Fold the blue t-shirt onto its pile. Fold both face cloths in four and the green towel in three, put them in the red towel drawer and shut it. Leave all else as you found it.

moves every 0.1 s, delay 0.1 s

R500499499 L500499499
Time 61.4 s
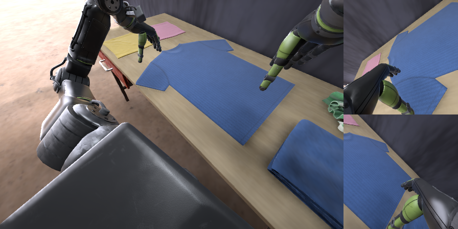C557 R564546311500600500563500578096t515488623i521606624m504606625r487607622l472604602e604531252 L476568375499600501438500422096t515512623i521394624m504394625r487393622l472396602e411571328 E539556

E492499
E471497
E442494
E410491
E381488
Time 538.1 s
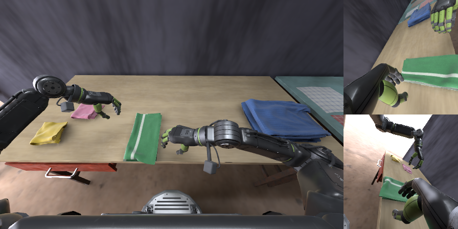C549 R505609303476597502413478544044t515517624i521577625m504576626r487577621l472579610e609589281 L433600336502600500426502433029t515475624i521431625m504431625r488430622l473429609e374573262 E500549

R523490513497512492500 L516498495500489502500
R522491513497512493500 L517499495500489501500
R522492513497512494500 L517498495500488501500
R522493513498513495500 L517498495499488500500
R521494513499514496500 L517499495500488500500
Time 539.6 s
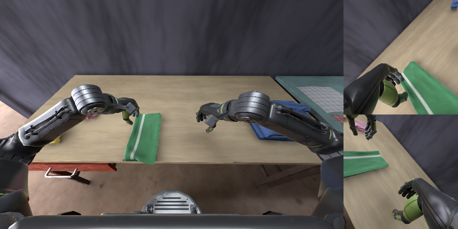C549 R537600324499600500464499593044t515517624i521577625m504576626r487577621l472579610e616575280 L457600330500600500480500402029t515475624i521431625m504431625r488430622l473429609e387581280 E500549

R504498502 L503499497500498500500
hold
L500499499
hold
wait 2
R499500499
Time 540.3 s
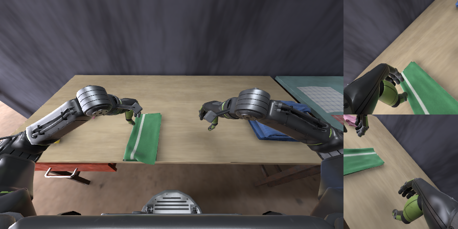C549 R538600325500600500466500594044t515517624i521577625m504576626r487577621l472579610e616574281 L458600330500600500482500402029t515475624i521431625m504431625r488430622l473429609e388582281 E500549

L499500499
hold
hold
hold
B499502500
B497506500
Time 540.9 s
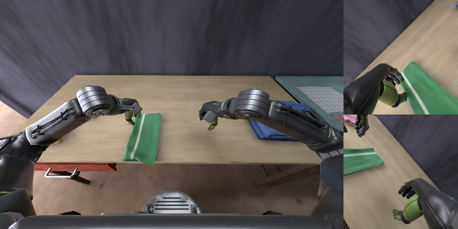C549 R538600325500600500466500594044t515517624i521577625m504576626r487577621l472579610e616574281 L458600330500600500482500402029t515475624i521431625m504431625r488430622l473429609e387582281 E500549

L499499499 B494513500
B491521500
B488528500
B485534500
B482540500
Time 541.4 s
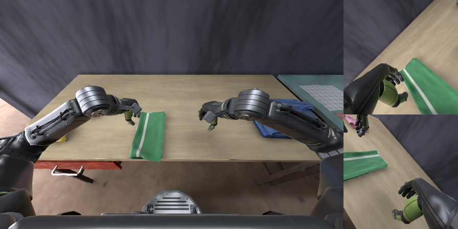C549 R537600325500600500466500594044t515517624i521577625m504576626r487577621l472579610e615575281 L458600330500600500482500402029t515475624i521431625m504431625r488430622l473429609e387582280 E500549

B479545500
B477550500
B476554500
B474557500
B472560500
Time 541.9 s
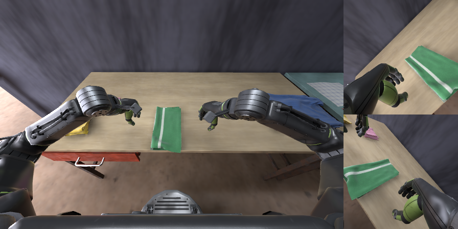C549 R538600325500600500466500594044t515517624i521577625m504576626r487577621l472579610e612574279 L458600330500600500482500402029t515475624i521431625m504431625r488430622l473429609e384582279 E500549

B472562499
B472564499
B471564500
B471564500
B471564500
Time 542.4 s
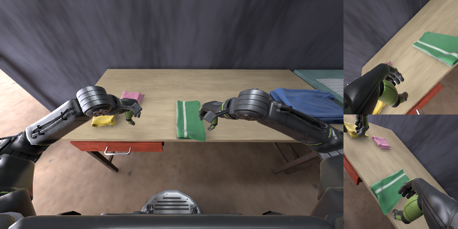C549 R538600325500600500466500594044t515517624i521577625m504576626r487577621l472579610e612574279 L458600330500600500482500402029t515475624i521431625m504431625r488430622l473429609e384582279 E500549

B472562500
B473559500
B475555500
B477551500
B479547500
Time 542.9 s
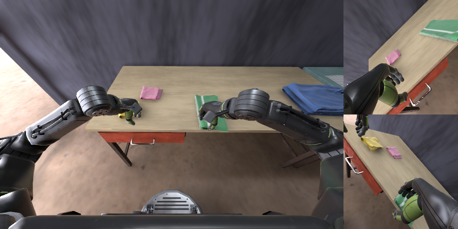C549 R538600325501600500466500594044t515517624i521577625m504576626r487577621l472579610e614575280 L458600330501600500482500402029t515475624i521431625m504431625r488430622l473429609e385582280 E500549

B481541500
B484536500
B487530500
B490523500
B493516500
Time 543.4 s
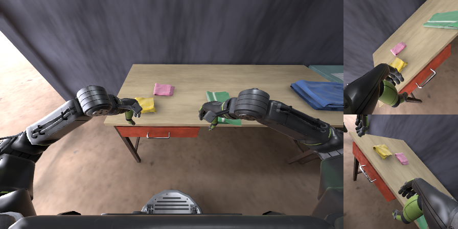C549 R538600325501600500466500594044t515517624i521577625m504576626r487577621l472579610e616575281 L458600330501600500482500402029t515475624i521431625m504431625r488430622l473429609e388582281 E500549

B496509500
hold
hold
hold
B499499503
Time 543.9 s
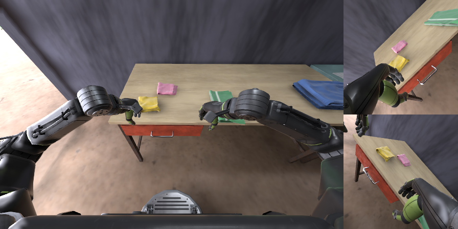C549 R538600325500600500466500594044t515517624i521577625m504576626r487577621l472579610e616575281 L458600330500600500482500402029t515475624i521431625m504431625r488430622l473429609e387582281 E500549

B498496508
B498492515
B497487521
B496483528
B495480534
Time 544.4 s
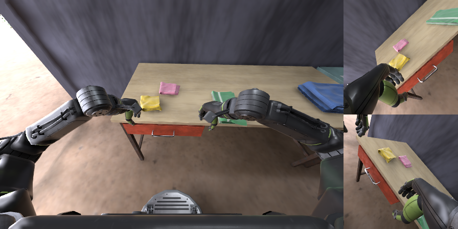C549 R538600325501600500466500594044t515517624i521577625m504576626r487577621l472579610e617574281 L458600330501600500482500402029t515475624i521431625m504431625r488430622l473429609e388582281 E500549

B495476540
B494473546
B493470552
B493467557
B492463561
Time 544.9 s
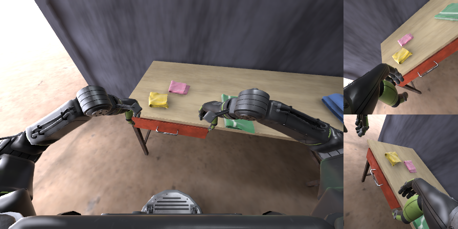C549 R538600325501600500466500594044t515517624i521577625m504576626r487577621l472579610e617574283 L458600330501600500482500402029t515475624i521431625m504431625r488430622l473429609e389582278 E500549

B492461566
B492459570
B491456574
B491454576
B491454578
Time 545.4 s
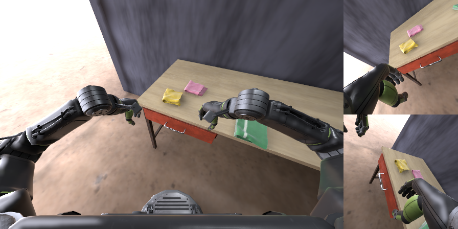C549 R538600325501600500466500594044t515517624i521577625m504576626r487577621l472579610e616575281 L458600330501600500482500402029t515475624i521431625m504431625r488430622l473429609e388582281 E500549

B491453581
B491451583
B490450583
B490450584
B491451583
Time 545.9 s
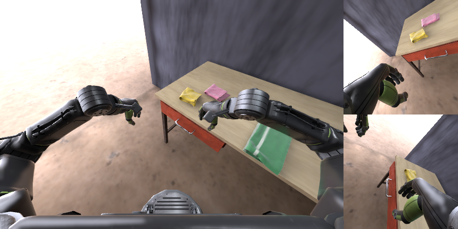C549 R538600325500600500466500594044t515517624i521577625m504576626r487577621l472579610e616575281 L458600330500600500482500402029t515475624i521431625m504431625r488430622l473429609e388582281 E500549

B491451583
B491452582
B491453579
B491454577
B491456575
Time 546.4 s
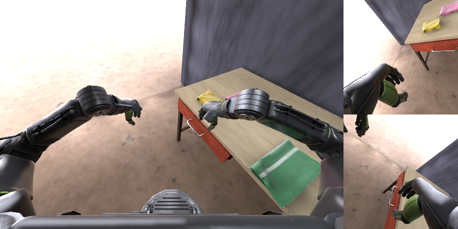C549 R538600325500600500466500594044t515517624i521577625m504576626r487577621l472579610e617575284 L458600330500600500482500402029t515475624i521431625m504431625r488430622l473429609e388582277 E500549

B491458572
B492460567
B492463562
B493465559
B493468554
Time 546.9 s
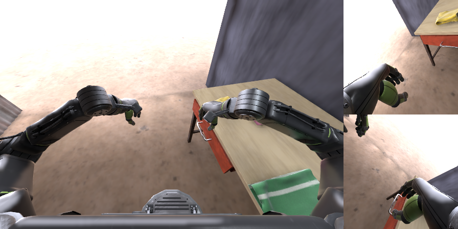C549 R538600325500600500466500594044t515517624i521577625m504576626r487577621l472579610e616575281 L458600330500600500482500402029t515475624i521431625m504431625r488430622l473429609e387582281 E500549

B494472548
B494476542
B495478537
B496482530
B497486524
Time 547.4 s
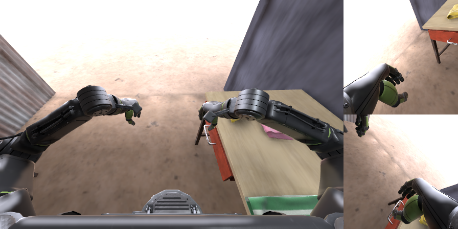C549 R538600325500600500466500594044t515517624i521577625m504576626r487577621l472579610e616575282 L458600330500600500482500402029t515475624i521431625m504431625r488430622l473429609e388582280 E500549

B497490517
B498494511
hold
hold
hold
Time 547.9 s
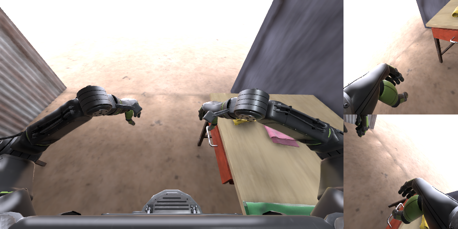C549 R538600325500600500466500594044t515517624i521577625m504576626r487577621l472579610e616575281 L458600330500600500482500402029t515475624i521431625m504431625r488430622l473429609e387582281 E500549

hold
hold
hold
R500504499e500505500 L500504499e500505500
R500512499e500513500 L500512499e500513500
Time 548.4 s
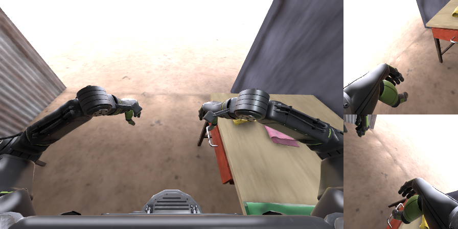C549 R538600325500600500466500594044t515517624i521577625m504576626r487577621l472579610e616575281 L458600330500600500482500402029t515475624i521431625m504431625r488430622l473429609e387582281 E500549

R500519499e500520500 L500519499e500520500
R500523499e500523499 L500523499e500523499
R500525499e500523499 L500525499e499523498
R500522499e500522500 L500522499e500522499
R500520499e500521500 L500520499e500521500
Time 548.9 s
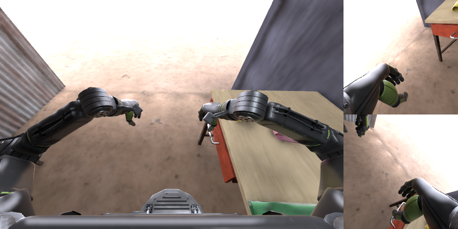C549 R538602325500600500466500594044t515517624i521577625m504576626r487577621l472579610e616576280 L458602330500600500482500402029t515475624i521431625m504431625r488430622l473429609e387584280 E500549

R500518499e500520501 L500519499e500520500
R500515499e499519502 L500515499e501519502
Re499511503 L500506499e501511503
hold
R500499500
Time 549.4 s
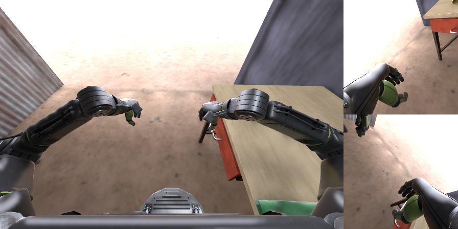C549 R538599325500600500466500594044t515517624i521577625m504576626r487577621l472579610e616574281 L458599330500600500482500402029t515475624i521431625m504431625r488430622l473429609e388581281 E500549

hold
hold
R502498500 L504501500500502499500t500502500i500498500m500498500r500498500l500497500
R506497501 L509502500501504498500
R509495502500501500500 L515503500501507497500
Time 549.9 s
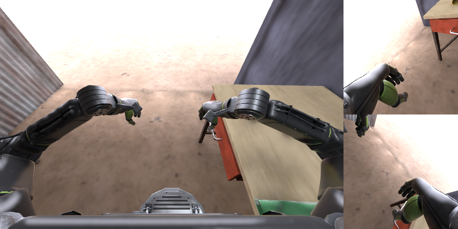C549 R539599326501600500466500594044t515517624i521577625m504576626r487577621l472579610e617574280 L460600330502600500479501402032t515476624i521429625m504429625r488429622l473427609e388582281 E500549

R512494503 L519504500501510496500
R515492505500501500500 L523506500502512495500
R517492506500501500500 L527507501502513495500
R518491506 L528507501502514494500
R517491506501501500500 L528507501502514494500
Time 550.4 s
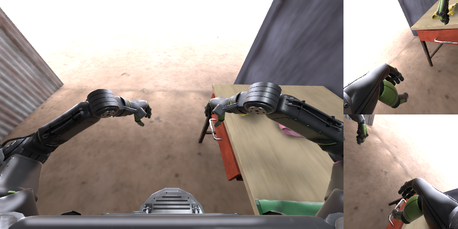C549 R546596328500600500468500595044t515517624i521577625m504576626r487577621l472579610e621570275 L472603331510600501460505408033t515477624i521429625m504429625r488429622l473426609e392587283 E500549

R517491506500502500500 L528507501502514494500
R518491507500502500500 L528507501502514494500
R517492507 L528507502502514494500
R517492506500501500500 L528507502503514493500
R518492507500502500500 L527507502503513493500
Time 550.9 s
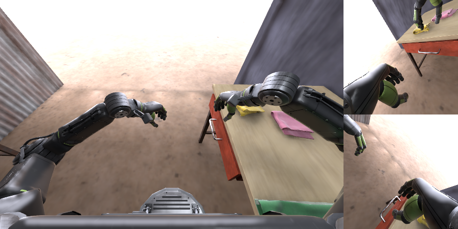C549 R557591333500600500470500595044t515517624i521577625m504576626r487577621l472579610e624567270 L490608333522598500436515425033t515477624i521429625m504429625r488429622l473426609e399593285 E500549

R518493508 L526507502503513493500
R517495509500501500500 L525508502505512492500
R517496510500502500500 L524509503506511492500
R518497511 L524509504506511492500
R518497511501501500500 L524509504506511491500
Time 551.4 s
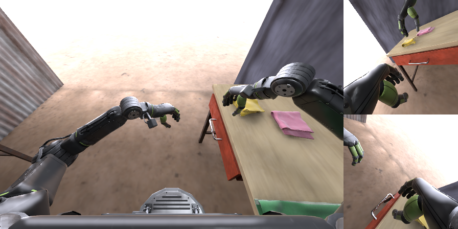C549 R567589339500600500473500596044t515517624i521577625m504576626r487577621l472579610e626565267 L505613335535594502423530443033t515477624i521429625m504429625r488429622l473426609e406598287 E500549

R518498511501502500500 L523509503506511491500
R518497512 L523508503505512491500
R517497512500501500500 L524509504505512491500
R517497512500502500500 L524509505506511491500
R517497511 L523509504506511492500
